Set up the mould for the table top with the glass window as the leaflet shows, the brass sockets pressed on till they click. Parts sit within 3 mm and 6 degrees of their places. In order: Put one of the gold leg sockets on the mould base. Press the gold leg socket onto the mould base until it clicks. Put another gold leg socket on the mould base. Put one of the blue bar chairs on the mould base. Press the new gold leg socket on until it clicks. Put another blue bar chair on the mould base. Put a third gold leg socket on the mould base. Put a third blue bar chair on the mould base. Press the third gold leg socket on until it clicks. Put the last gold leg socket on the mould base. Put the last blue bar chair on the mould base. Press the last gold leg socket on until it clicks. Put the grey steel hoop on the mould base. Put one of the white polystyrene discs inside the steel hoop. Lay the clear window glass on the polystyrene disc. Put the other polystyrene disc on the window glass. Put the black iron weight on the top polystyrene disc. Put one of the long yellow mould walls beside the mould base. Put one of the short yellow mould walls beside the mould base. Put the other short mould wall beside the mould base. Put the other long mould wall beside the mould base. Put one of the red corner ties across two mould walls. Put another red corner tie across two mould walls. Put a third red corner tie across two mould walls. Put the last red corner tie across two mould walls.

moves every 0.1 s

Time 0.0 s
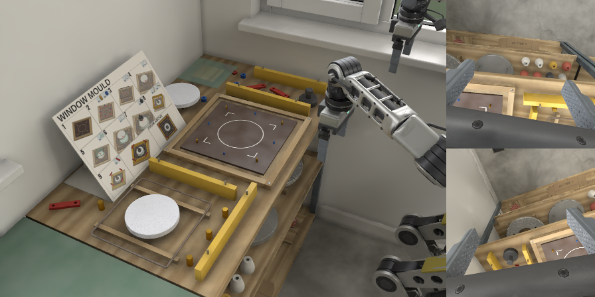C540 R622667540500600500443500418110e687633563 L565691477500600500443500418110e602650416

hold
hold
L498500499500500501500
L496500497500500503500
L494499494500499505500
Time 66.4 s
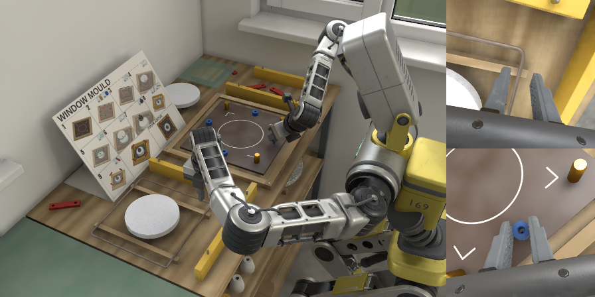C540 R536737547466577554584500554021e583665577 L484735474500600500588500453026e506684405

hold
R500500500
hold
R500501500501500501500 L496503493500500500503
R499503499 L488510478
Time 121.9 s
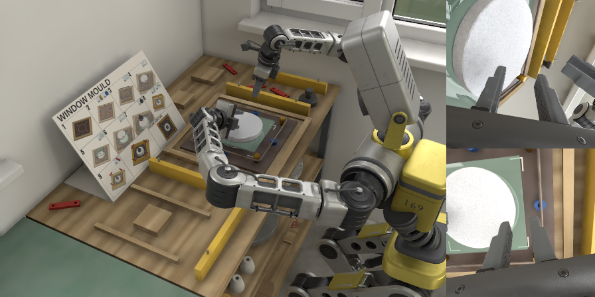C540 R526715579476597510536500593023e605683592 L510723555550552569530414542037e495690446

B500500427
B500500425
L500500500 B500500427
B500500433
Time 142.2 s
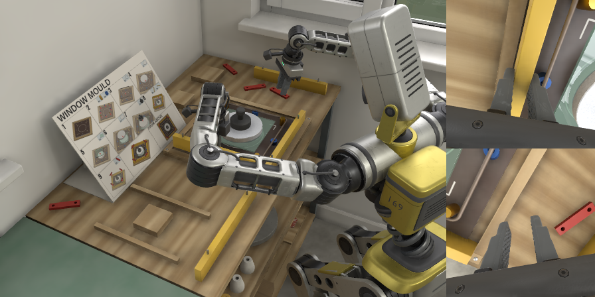C540 R547725600482598513477483596026e627686582 L489735526500600500547500588017e485683453

R502499560516529503500
R502498560515527504500
R501498560515525505500
R500498559514523506500
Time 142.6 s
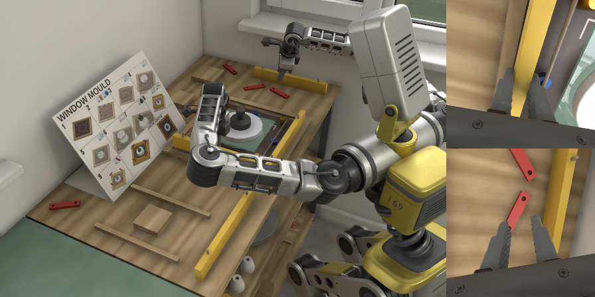C540 R549724625488591539516463591026e624684580 L489735525500600500547500588017e485683453

R501500558513520507500
R501506554511517507500
R500512545509513506500
R499513530507508504500
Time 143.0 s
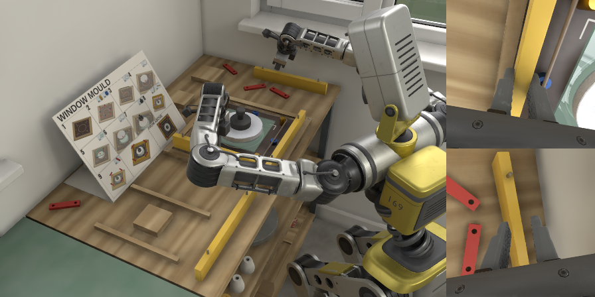C540 R550727646491584554539453579026e615688577 L489735526500600500547500588017e485683453

R499508513
R499503503
hold
hold
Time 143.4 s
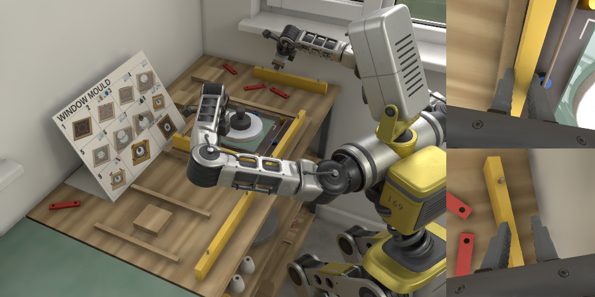C540 R550728648491582556540451577026e614689576 L489735525500600500547500588017e485683453

R509504494500500500516 L503500496501500502500
R521507489500500501500 L506500494502500504500
R528508487 L505501495
R525510488 L502504499
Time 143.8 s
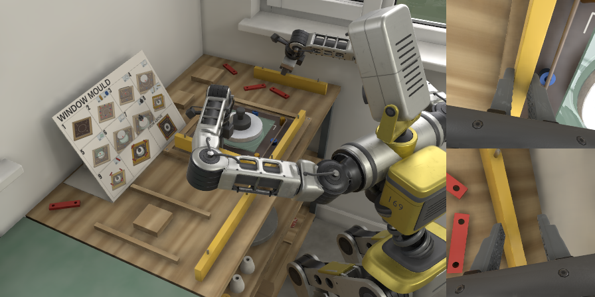C540 R558731644490582557541451577042e627689583 L491735524496600502547500588017e485684451

R514518492 L501504502
R505525497 L502502504
R500524499 L503502502
R500516500 L503503498
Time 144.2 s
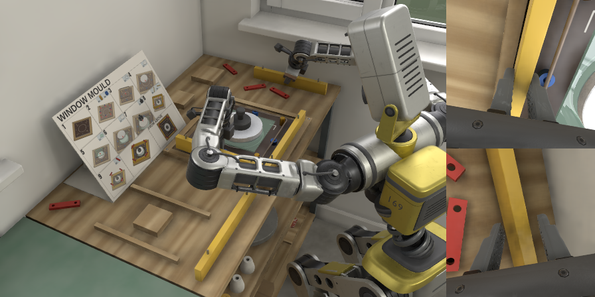C540 R560740642491582556541452577042e633692585 L491737524496600502547500588017e485684452

R500508500 L502504497500500499500
L500505499499500498500
R500500500 L499505500499500498500
L500504500499500498500
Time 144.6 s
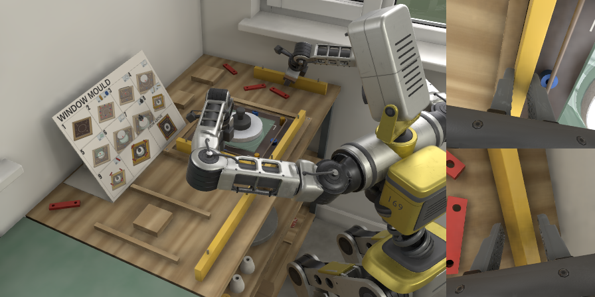C540 R561741642491582556541452577042e633693585 L492739524499600501547500588017e485685452

L500502500
hold
hold
R500500500500500500460 L500502500500500499510
R500500500500500500460 L500502500500500499509
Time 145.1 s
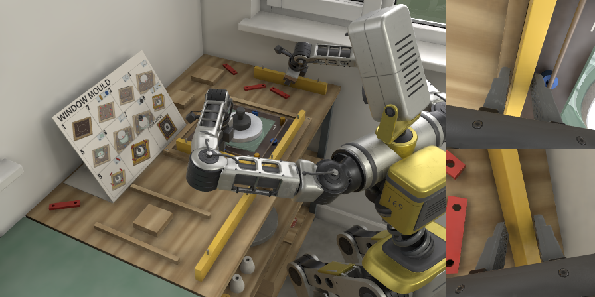C540 R561741642491582556541452577020e633693585 L492739524500600501547500588027e485685452

R500500500500500500466
hold
hold
hold
R496488495499500500500 L500484500500501500500
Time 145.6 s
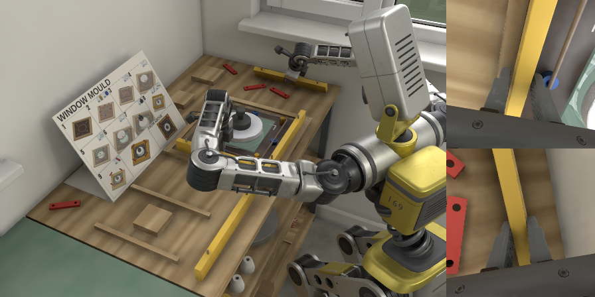C540 R561741642490582556541452577017e633693585 L492740524500600500547499588026e485685452

R491477489497500501500 L501470497501503500500
R483472477495500503500 L505469481504512497500
R476477468492500504500 L508478465508522494500
R471480461491500505500 L509487458512528493500
